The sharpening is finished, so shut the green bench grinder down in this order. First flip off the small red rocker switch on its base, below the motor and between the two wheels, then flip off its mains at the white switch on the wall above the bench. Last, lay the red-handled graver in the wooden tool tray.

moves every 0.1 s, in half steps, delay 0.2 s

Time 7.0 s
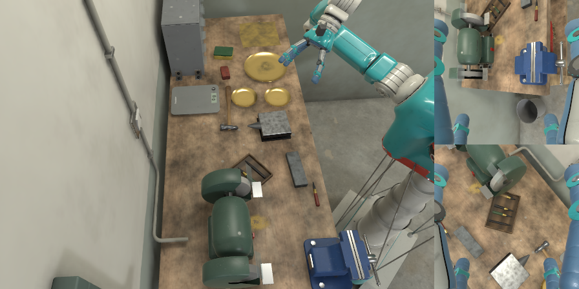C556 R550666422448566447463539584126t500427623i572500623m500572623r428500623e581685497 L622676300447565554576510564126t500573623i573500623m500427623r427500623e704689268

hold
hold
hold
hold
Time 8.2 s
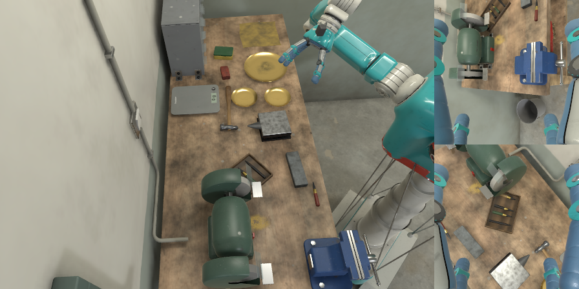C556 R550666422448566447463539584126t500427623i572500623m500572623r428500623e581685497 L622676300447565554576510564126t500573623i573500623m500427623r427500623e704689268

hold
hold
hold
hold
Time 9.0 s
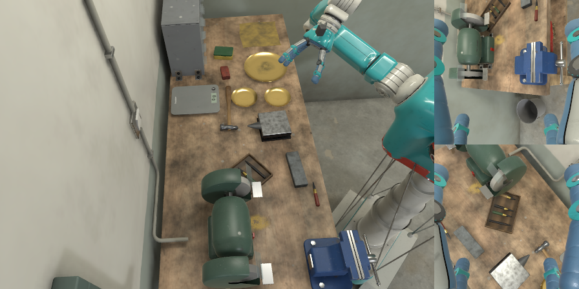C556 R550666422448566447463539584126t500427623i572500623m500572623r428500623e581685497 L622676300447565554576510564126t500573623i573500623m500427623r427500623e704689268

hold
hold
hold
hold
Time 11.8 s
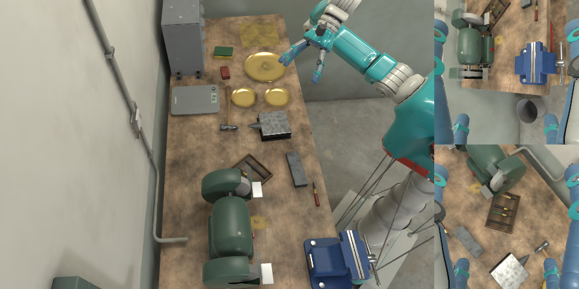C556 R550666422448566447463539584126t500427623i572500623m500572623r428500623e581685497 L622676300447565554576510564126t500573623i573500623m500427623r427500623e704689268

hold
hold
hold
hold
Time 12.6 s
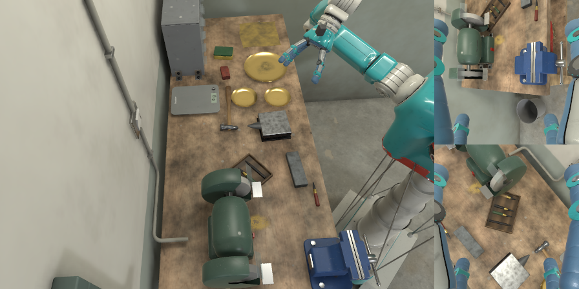C556 R550666422448566447463539584126t500427623i572500623m500572623r428500623e581685497 L622676300447565554576510564126t500573623i573500623m500427623r427500623e704689268

hold
hold
hold
hold
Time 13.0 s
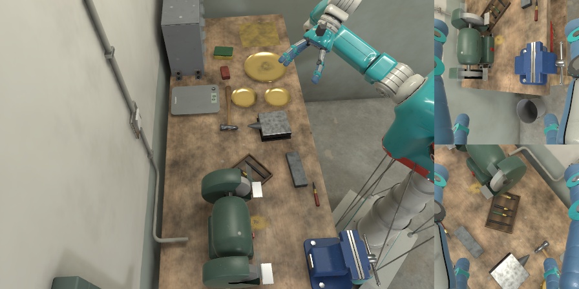C556 R550666422448566447463539584126t500427623i572500623m500572623r428500623e581685497 L622676300447565554576510564126t500573623i573500623m500427623r427500623e704689268

hold
hold
hold
hold
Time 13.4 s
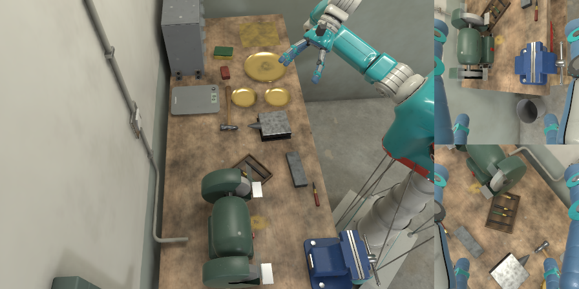C556 R550666422448566447463539584126t500427623i572500623m500572623r428500623e581685497 L622676300447565554576510564126t500573623i573500623m500427623r427500623e704689268

hold
hold
hold
hold
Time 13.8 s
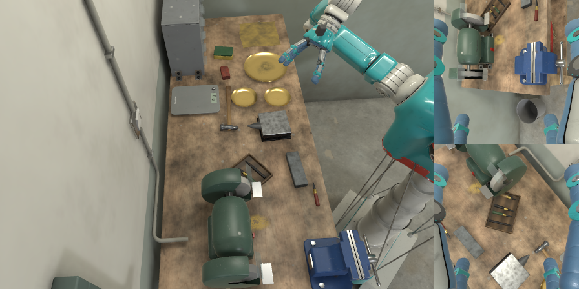C556 R550666422448566447463539584126t500427623i572500623m500572623r428500623e581685497 L622676300447565554576510564126t500573623i573500623m500427623r427500623e704689268

hold
hold
hold
hold
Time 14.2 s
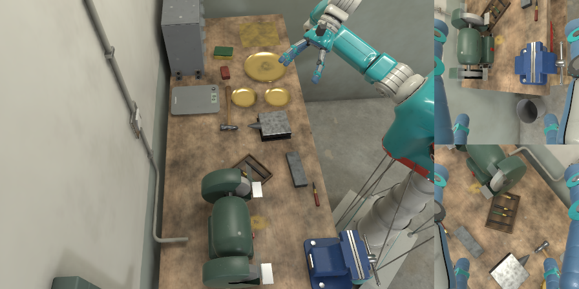C556 R550666422448566447463539584126t500427623i572500623m500572623r428500623e581685497 L622676300447565554576510564126t500573623i573500623m500427623r427500623e704689268

hold
hold
hold
hold
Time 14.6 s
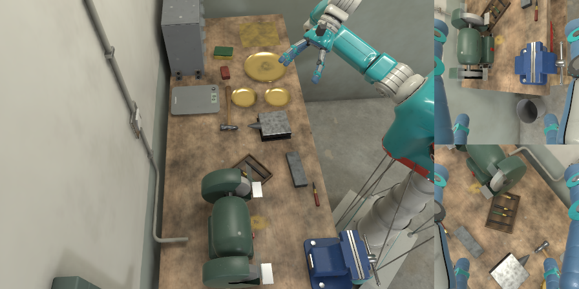C556 R550666422448566447463539584126t500427623i572500623m500572623r428500623e581685497 L622676300447565554576510564126t500573623i573500623m500427623r427500623e704689268

hold
hold
hold
hold
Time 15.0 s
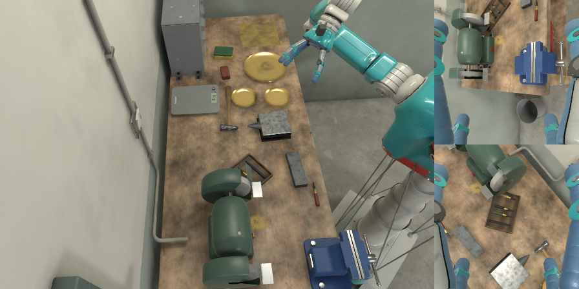C556 R550666422448566447463539584126t500427623i572500623m500572623r428500623e581685497 L622676300447565554576510564126t500573623i573500623m500427623r427500623e704689268

hold
hold
hold
hold
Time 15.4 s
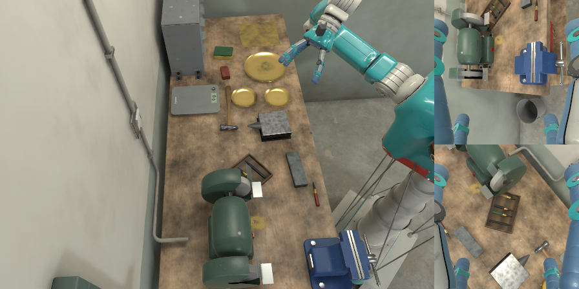C556 R550666422448566447463539584126t500427623i572500623m500572623r428500623e581685497 L622676300447565554576510564126t500573623i573500623m500427623r427500623e704689268

hold
hold
hold
hold
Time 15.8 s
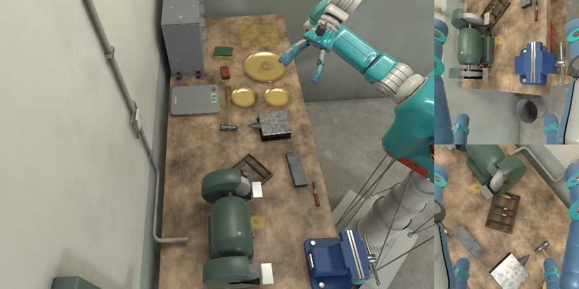C556 R550666422448566447463539584126t500427623i572500623m500572623r428500623e581685497 L622676300447565554576510564126t500573623i573500623m500427623r427500623e704689268

hold
hold
hold
hold
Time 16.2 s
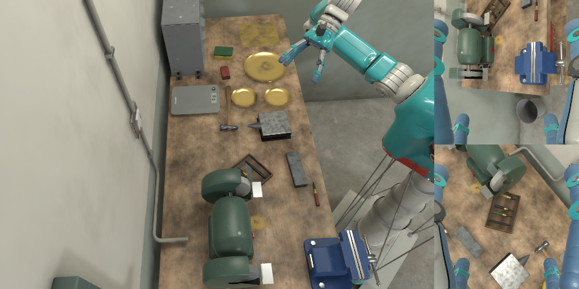C556 R550666422448566447463539584126t500427623i572500623m500572623r428500623e581685497 L622676300447565554576510564126t500573623i573500623m500427623r427500623e704689268

hold
hold
hold
hold
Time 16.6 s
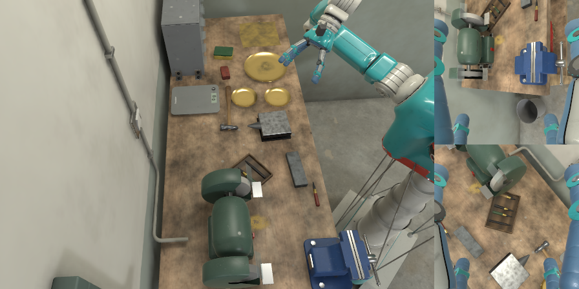C556 R550666422448566447463539584126t500427623i572500623m500572623r428500623e581685497 L622676300447565554576510564126t500573623i573500623m500427623r427500623e704689268

hold
hold
hold
hold
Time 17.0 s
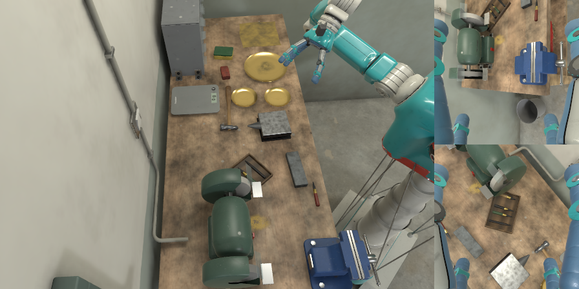C556 R550666422448566447463539584126t500427623i572500623m500572623r428500623e581685497 L622676300447565554576510564126t500573623i573500623m500427623r427500623e704689268

hold
hold
hold
hold
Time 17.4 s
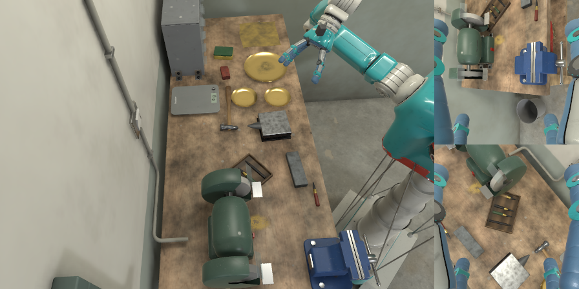C556 R550666422448566447463539584126t500427623i572500623m500572623r428500623e581685497 L622676300447565554576510564126t500573623i573500623m500427623r427500623e704689268

hold
hold
hold
hold
